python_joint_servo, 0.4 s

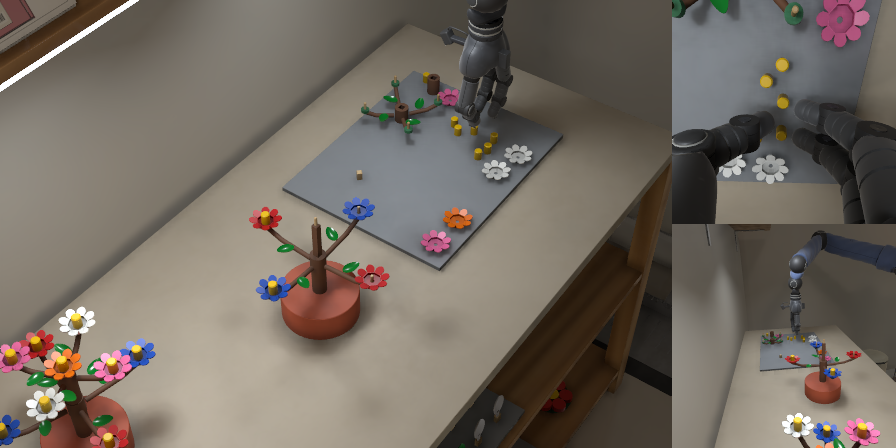R joints 123 56 -131 114 -72 11 -111, 673 -423 68, -1 -2 -100, -28 -96 2, 17, tips 0 -21 177, 15 19 178, -15 19 178. Torso joints 551. Base. Camera 306 1153 1390, 27 -65 -71, -93 -36 -3
arm.servo_j([2.144, 0.977, -2.293, 1.985, -1.260, 0.185, -1.930])
arm.gripper.move(0.017)
arm.move_thumb(0.000, -0.021, 0.177)
arm.move_index(0.015, 0.019, 0.178)
arm.move_middle(-0.015, 0.019, 0.178)
torso.move(0.551)
base.move(0.000, 0.000, 0.000)

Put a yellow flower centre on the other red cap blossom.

arm.servo_j([2.108, 0.974, -2.295, 1.974, -1.236, 0.160, -1.935])
arm.move_index(0.015, 0.018, 0.178)
